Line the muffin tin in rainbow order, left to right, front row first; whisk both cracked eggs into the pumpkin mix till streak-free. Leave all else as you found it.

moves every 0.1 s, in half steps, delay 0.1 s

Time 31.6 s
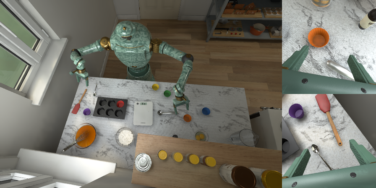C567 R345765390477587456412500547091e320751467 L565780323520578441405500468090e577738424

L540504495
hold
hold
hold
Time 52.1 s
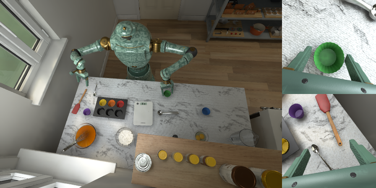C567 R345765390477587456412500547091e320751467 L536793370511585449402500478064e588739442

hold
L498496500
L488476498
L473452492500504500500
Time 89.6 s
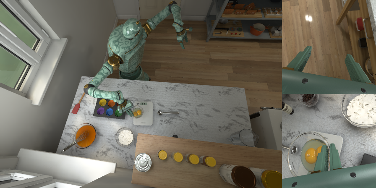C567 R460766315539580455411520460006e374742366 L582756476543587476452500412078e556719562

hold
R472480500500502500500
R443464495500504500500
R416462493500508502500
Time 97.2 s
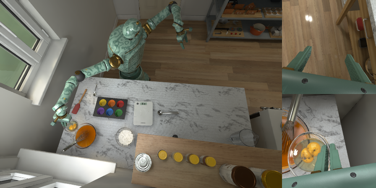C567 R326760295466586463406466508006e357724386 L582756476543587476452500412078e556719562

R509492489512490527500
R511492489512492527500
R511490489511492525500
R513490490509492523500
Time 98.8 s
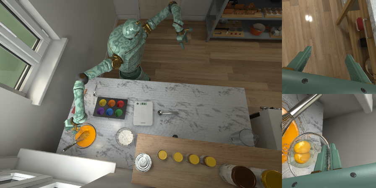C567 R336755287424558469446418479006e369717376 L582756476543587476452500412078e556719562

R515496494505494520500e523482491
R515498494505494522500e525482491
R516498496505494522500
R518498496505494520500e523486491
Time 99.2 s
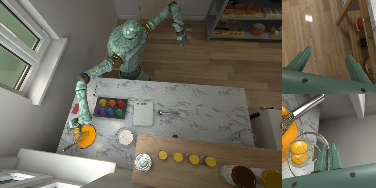C567 R339755286418547467460412474006e374713374 L582756476543587476452500412078e556719562

R518498496503492520500e527482488
R520498495503492522500e533480488
R522498495503492524500e540480485
R524498495505492526500e546482482
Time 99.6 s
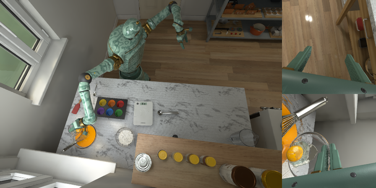C567 R343755285413534464476408470006e381709371 L582756476543587476452500412078e556719562

R526498495504492530500e550486479
R526498497504492532500e554488479
R528500498504490532500e560490478
R530498498502490532500e564494477
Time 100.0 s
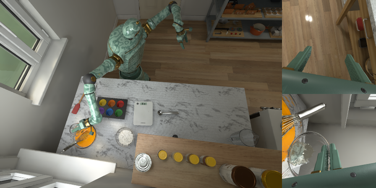C567 R349755284410516459498406466006e392707367 L582756476543587476452500412078e556719562

R530500498500490534500e567502475
R530500500501490536500
R524502501502492530500
R518500500501494522500
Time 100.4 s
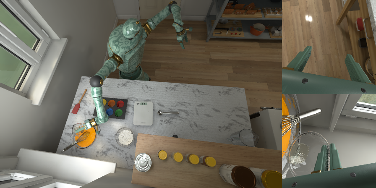C567 R355756284412495453523409466006e404708362 L582756476543587476452500412078e556719562

hold
R502498502501498504500
hold
hold
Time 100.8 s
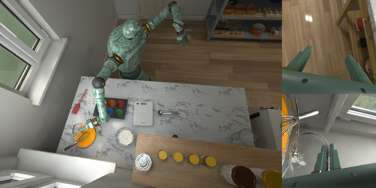C567 R356756284413491451528410467006e406709362 L582756476543587476452500412078e556719562

hold
hold
hold
hold
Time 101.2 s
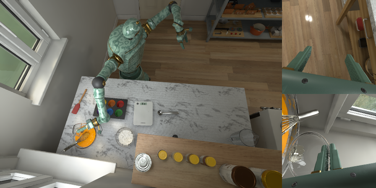C567 R356756284413491451528410467006e406709362 L582756476543587476452500412078e556719562

hold
R498498502
hold
hold
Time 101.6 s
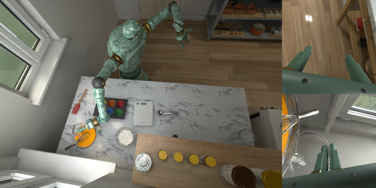C567 R356756284413491451528410467006e406709362 L582756476543587476452500412078e556719562

hold
hold
hold
hold
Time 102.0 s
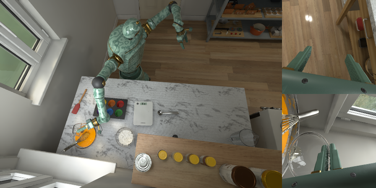C567 R356756284413491451528410467006e406709362 L582756476543587476452500412078e556719562

hold
hold
hold
hold
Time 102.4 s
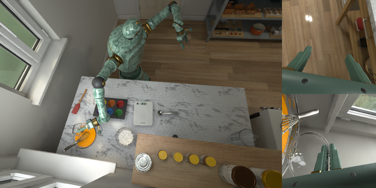C567 R356756284413491451528410467006e406709362 L582756476543587476452500412078e556719562

hold
hold
hold
hold
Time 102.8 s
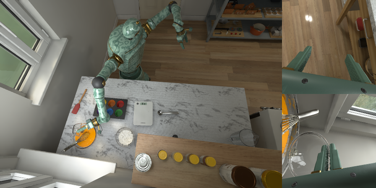C567 R356756284413491451528410467006e406709362 L582756476543587476452500412078e556719562

hold
hold
hold
hold
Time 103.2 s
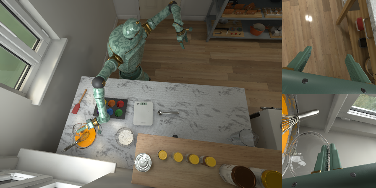C567 R356756284413491451528410467006e406709362 L582756476543587476452500412078e556719562

hold
hold
hold
hold
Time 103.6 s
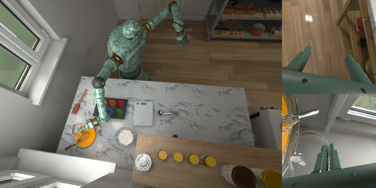C567 R356756284413491451528410467006e406709362 L582756476543587476452500412078e556719562

hold
hold
hold
hold
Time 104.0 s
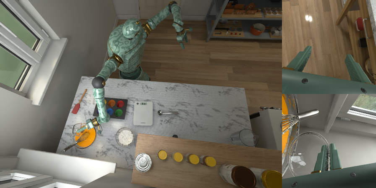C567 R356756284413491451528410467006e406709362 L582756476543587476452500412078e556719562

hold
hold
hold
hold
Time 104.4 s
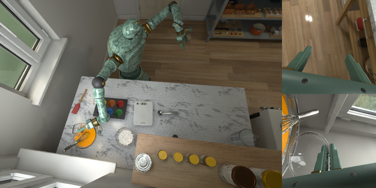C567 R356756284413491451528410467006e406709362 L582756476543587476452500412078e556719562

hold
hold
hold
hold
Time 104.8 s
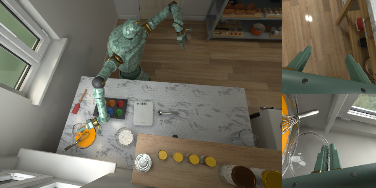C567 R356756284413491451528410467006e406709362 L582756476543587476452500412078e556719562

hold
hold
hold
hold
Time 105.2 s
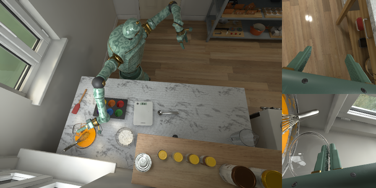C567 R356756284413491451528410467006e406709362 L582756476543587476452500412078e556719562

hold
hold
hold
hold
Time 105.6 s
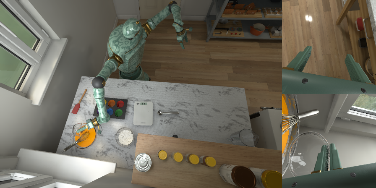C567 R356756284413491451528410467006e406709362 L582756476543587476452500412078e556719562

hold
hold
hold
hold
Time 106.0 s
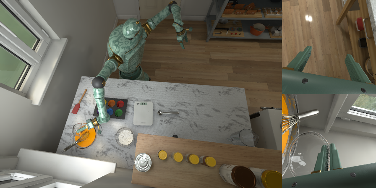C567 R356756284413491451528410467006e406709362 L582756476543587476452500412078e556719562

hold
hold
hold
hold
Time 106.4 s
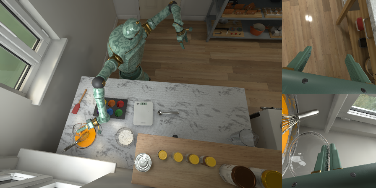C567 R356756284413491451528410467006e406709362 L582756476543587476452500412078e556719562

hold
hold
hold
hold
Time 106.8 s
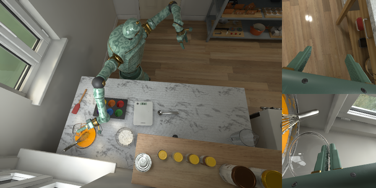C567 R356756284413491451528410467006e406709362 L582756476543587476452500412078e556719562

hold
hold
hold
hold
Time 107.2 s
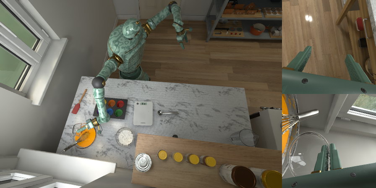C567 R356756284413491451528410467006e406709362 L582756476543587476452500412078e556719562

hold
hold
hold
hold
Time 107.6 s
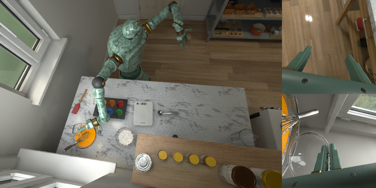C567 R356756284413491451528410467006e406709362 L582756476543587476452500412078e556719562

hold
hold
hold
hold
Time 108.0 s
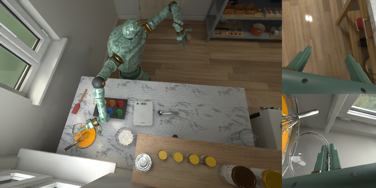C567 R356756284413491451528410467006e406709362 L582756476543587476452500412078e556719562

hold
hold
hold
hold
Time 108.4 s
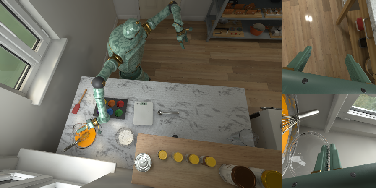C567 R356756284413491451528410467006e406709362 L582756476543587476452500412078e556719562

hold
hold
R490498501499504492500
R480498503498506482500
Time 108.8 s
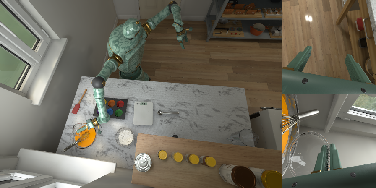C567 R355756284413493452526409467006e405709362 L582756476543587476452500412078e556719562

R472496504498508472500
R468496504498510466500
R466496504497510462500
R466498504497510462500
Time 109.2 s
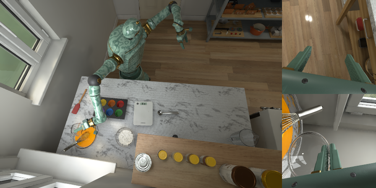C567 R349755284410513458502405467006e396706366 L582756476542587476452500412078e556719562

R468496504497510464500
R468498504497510464500
R471498508495510464500
R472500514493510465500
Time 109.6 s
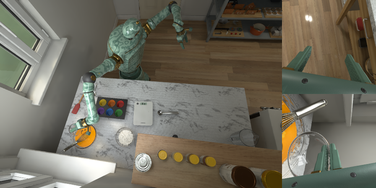C567 R343755285414535464474408471006e387705370 L582756476542587476452500412078e556719562

R474502516489510465500
R476502515489510465500
R478502515489510465500
R478502517489510465500
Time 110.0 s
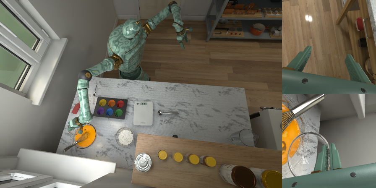C567 R338756288423554467450416480006e378705376 L582756476542587476452500412078e556719562

R476502517489512465500
R478502515489512465500
R480502515487510465500
R480500515487510465500
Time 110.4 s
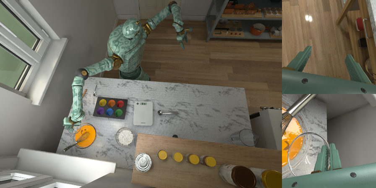C567 R333757291436570467429431491006e371707381 L582756476542587476452500412078e556719562

R478498515489510465500
R478500515489510465500
R480502515487510465500
R480498515487510465500
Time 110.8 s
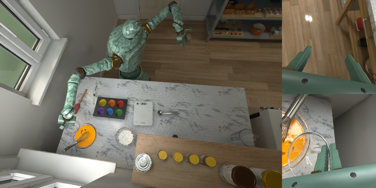C567 R329758294453581465413451502006e364710385 L582756476542587476452500412078e556719562

R480494515489510463500
R482484515490510467500
R494450519493506479500
R507416523
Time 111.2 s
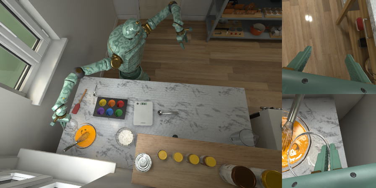C567 R326754297470587461405471511006e361712388 L582756476543587476452500412078e556719562

R515414522
R515436518
R507468509e505492505
Re500502500
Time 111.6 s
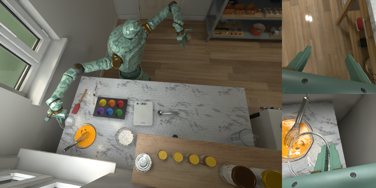C567 R328740300470587461405472511006e363706390 L582756476543587476452500412078e556719562

hold
hold
R498498502
hold
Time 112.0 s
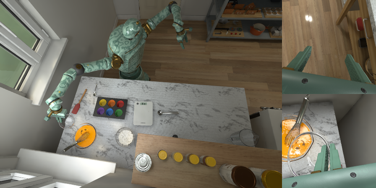C567 R328740300470587461405472511006e363706390 L582756476543587476452500412078e556719562

hold
hold
hold
B501501500
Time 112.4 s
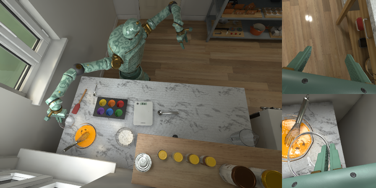C567 R328740300470587461405472511006e363706390 L582756476543587476452500412078e556719562

B504502500
B507504500
B509506500
B511508500
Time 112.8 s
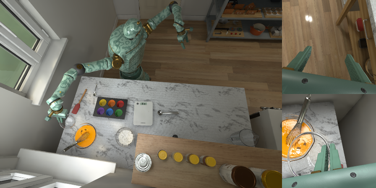C567 R331740300470587461405472511006e366706390 L585756476543587476452500412078e559719561

B513509500
B515510500
B517511500
B520513500
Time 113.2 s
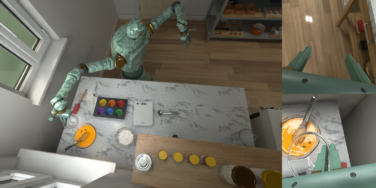C567 R338740299470587461405472511006e373706390 L592756476543587476452500412078e566719561

B522515500
B524516500
B525517499
B527517499
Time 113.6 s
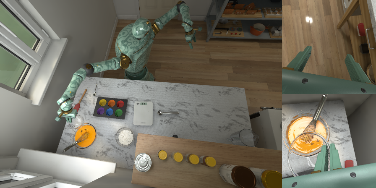C567 R350740299470587461405472511006e385706389 L604756475543587476452500413078e578719560

B528519500
B530520500
B531520500
B532521500
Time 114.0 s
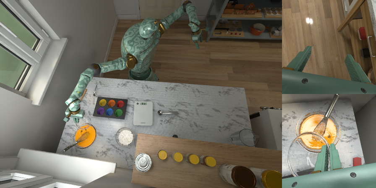C567 R364740298470587461405472511006e400706388 L619756474543587476451500413078e593719559

B532521500
B532522500
B533522500
B534522500
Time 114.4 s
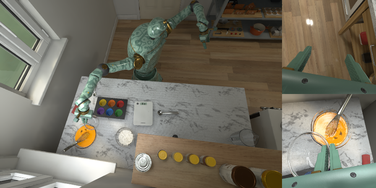C567 R381740297470587461405472511006e416706387 L635756473543587476452500413078e609719558

B534522499
B534523499
B534523500
B533522500
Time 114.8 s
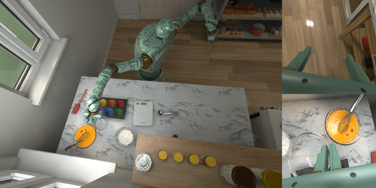C567 R397740296470587461405472511006e433706386 L652756472542587476451500413078e626719557

B532521500
B531520500
B530520500
B530520500
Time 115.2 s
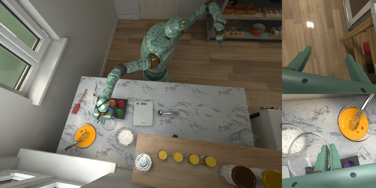C567 R413740295470587461405472511006e448706385 L667756471542587476451500413078e641719556

B529519500
B527518500
B525517499
B523516499
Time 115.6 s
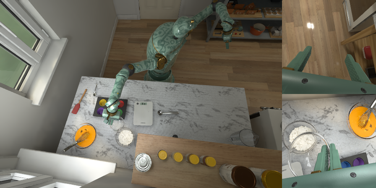C567 R427740294469587461405472511006e462706384 L681756470542587476451500413078e655719555

B522514500
B520513500
B518511500
B515510500
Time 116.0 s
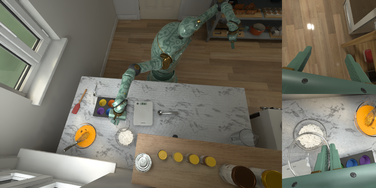C567 R437740294469587461405472511006e472706384 L691756469542587476451500413078e665719554

B513509500
B511508500
B509506500
B506504500
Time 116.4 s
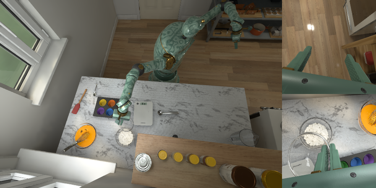C567 R442740293469587461405472511006e478706383 L697756469542587476451500413078e671719554

B504502500
hold
hold
hold
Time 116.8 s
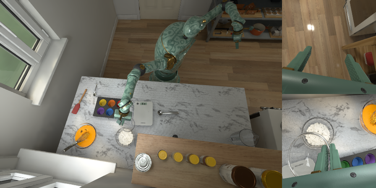C567 R443740293469587461405472511006e479706383 L698756468542587476451500413078e672719554

hold
hold
hold
hold
